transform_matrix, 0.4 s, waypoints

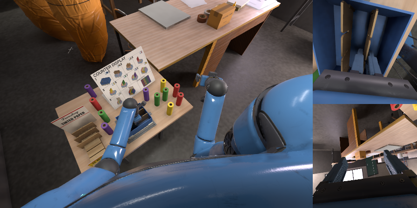R 475 -458 1190, 68 -42 -60, 52 85 0, 94. L 472 -14 929, 0 0 -100, -96 -29 0, 14. Base. Camera 94 -23 1755, 48 -17 -86, -34 -94 0
right matrix: -0.513 0.523 0.681 0.475 0.311 0.852 -0.421 -0.458 -0.800 -0.004 -0.600 1.190; gripper: 0.094
left matrix: 0.291 -0.957 0.001 0.472 -0.957 -0.291 -0.001 -0.014 0.001 -0.001 -1.000 0.929; gripper: 0.014
base: 0.000 0.000 0.000

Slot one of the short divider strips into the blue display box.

right matrix: -0.512 0.523 0.681 0.475 0.311 0.852 -0.421 -0.458 -0.801 -0.004 -0.599 1.190
left matrix: 0.291 -0.957 0.000 0.472 -0.957 -0.291 -0.001 -0.008 0.001 0.000 -1.000 0.984; gripper: 0.022
